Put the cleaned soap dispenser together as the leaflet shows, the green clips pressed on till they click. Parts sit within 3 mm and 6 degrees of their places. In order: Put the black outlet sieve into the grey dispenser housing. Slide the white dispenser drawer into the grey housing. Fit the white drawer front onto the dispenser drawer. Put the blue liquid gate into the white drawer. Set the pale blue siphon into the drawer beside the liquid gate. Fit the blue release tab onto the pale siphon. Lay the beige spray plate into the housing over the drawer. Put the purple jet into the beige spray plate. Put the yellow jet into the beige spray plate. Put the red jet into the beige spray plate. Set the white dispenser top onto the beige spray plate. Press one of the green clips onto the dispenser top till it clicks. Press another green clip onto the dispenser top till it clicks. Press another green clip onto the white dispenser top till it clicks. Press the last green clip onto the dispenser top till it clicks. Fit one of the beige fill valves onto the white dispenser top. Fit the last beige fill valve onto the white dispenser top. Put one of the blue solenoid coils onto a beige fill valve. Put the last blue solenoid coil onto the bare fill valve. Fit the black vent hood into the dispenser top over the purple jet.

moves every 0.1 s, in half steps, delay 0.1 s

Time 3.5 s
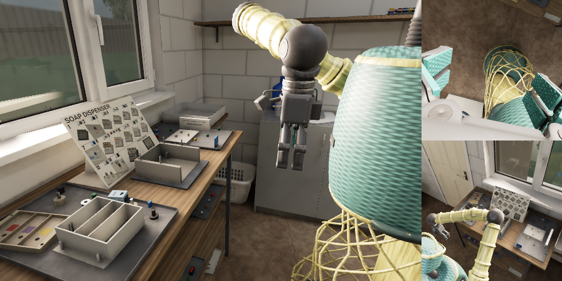C522 R543560374500600500530500595112e533480492

hold
B502500503
B506500512
B513500524
R498502499 B519501536
B525501547
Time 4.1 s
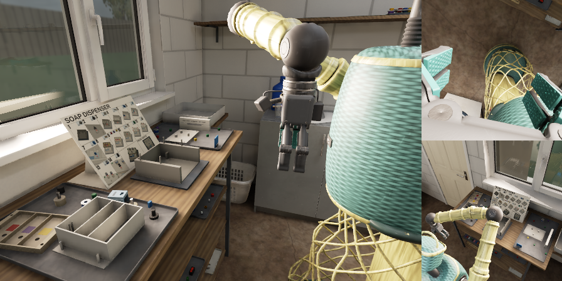C522 R542559371500600500526500597112e528480489

R499500496 B530502556
B534502564
B538502569
B541503574
B542503579
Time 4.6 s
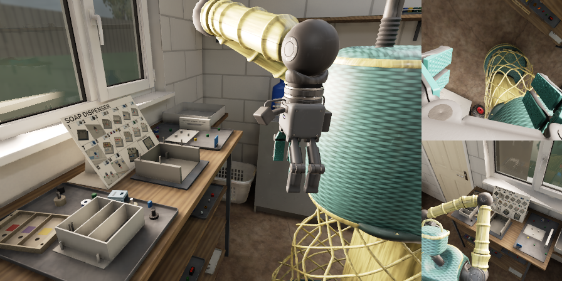C522 R538559351500600500503500600112e499480465

B542503578
B541503576
B540503574
B537503568
B533502561
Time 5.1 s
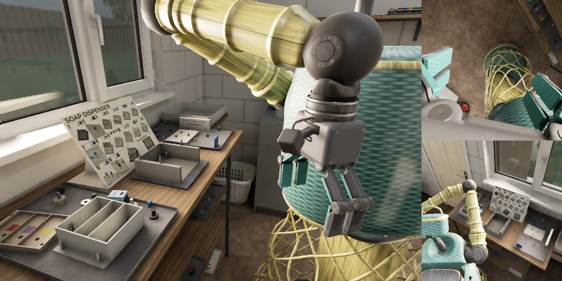C522 R539560327500600500474500597112e470480425

B528502551
B523501543
R501500503 B518501532
B511501521
hold
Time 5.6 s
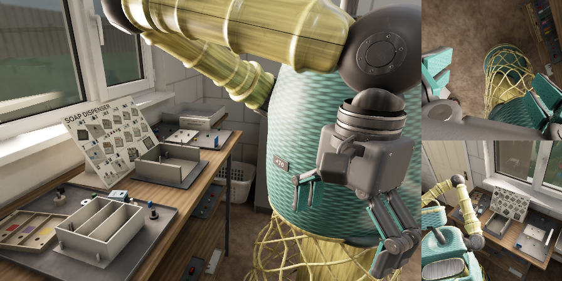C522 R543560313500600500459500591112e457480395

R501498503 B501501497
B501501487
B501501477
B501501467
B502501457
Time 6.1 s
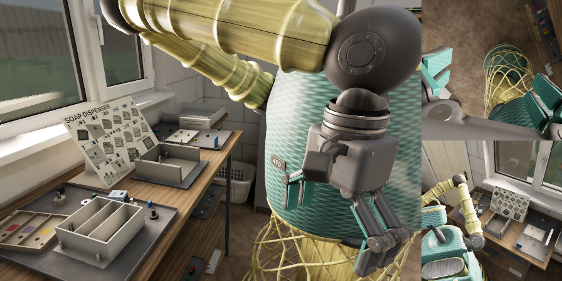C522 R537560315500600500463500593112e455480398

R501498503 B503501449
B503500441
R498500501 B504500434
B504500428
B505500424
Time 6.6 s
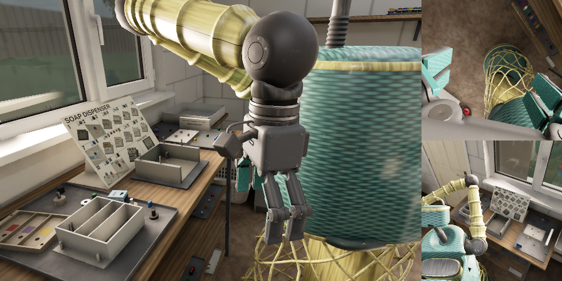C522 R516560328500600500483500599112e453480424

B505500421
B505500418
B505500417
B505500417
B505500419
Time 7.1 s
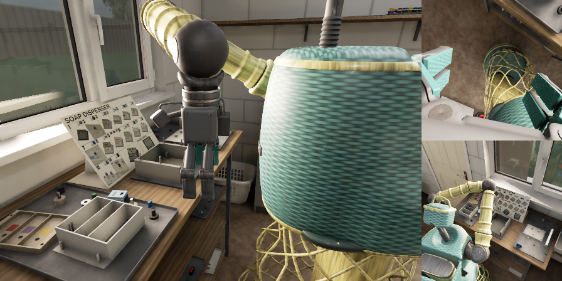C522 R492560353500600500513500599112e460480463

R500500500 B505500422
B505500427
B504501432
B504501438
B504501445
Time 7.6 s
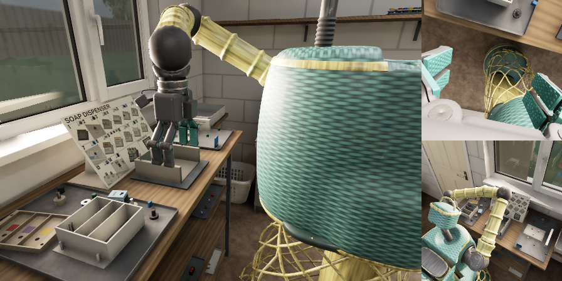C522 R477560381500600500539500592112e477480496

R501500497 B503501454
B502501462
B502501473
B502501483
R498500497 B501501492
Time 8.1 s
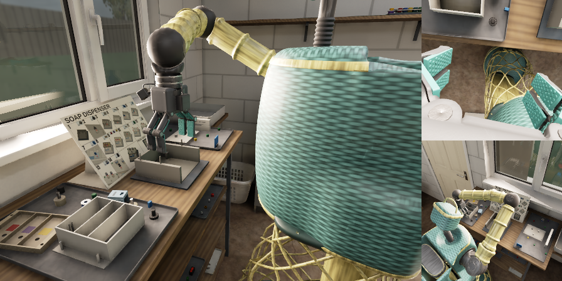C522 R473560397500600500552500586112e491480513

hold
hold
R502500499
hold
hold
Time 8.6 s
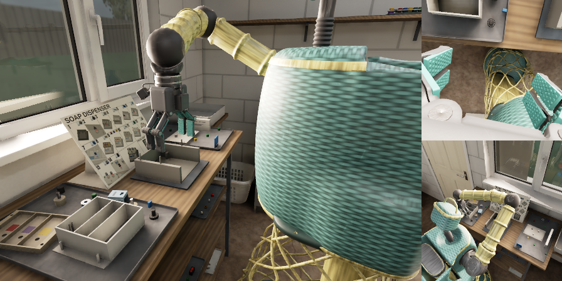C522 R473560397500600500553500585112e492480514

hold
B500500500
R499500498
R496502498499502503500
R490506495499504506500
R485508491495504508500
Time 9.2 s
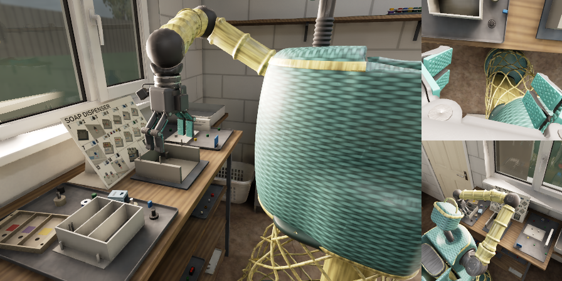C522 R472560397499600499553501585112e492480514

R478510488495504510500
R472512485494506513500
R467512481492508517500e504488491
R463512478490510518500e505486490
R459514476487508520500e504486488
